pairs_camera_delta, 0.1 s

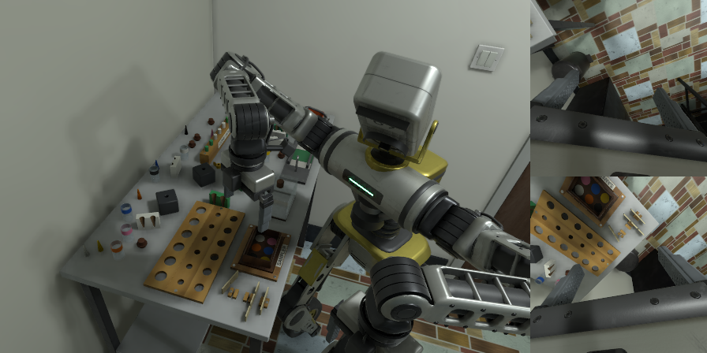R -41 65 779, -6 77 64, 62 53 -58, 110. L 149 295 591, -6 77 64, 62 53 -58, 110. Base. Camera 833, 6 -77 -64

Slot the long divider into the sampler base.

R: position x=+0 y=+0 z=+0 | L: position x=+0 y=+0 z=+0 | base forward=+5 left=+0 turn_left=+0.0
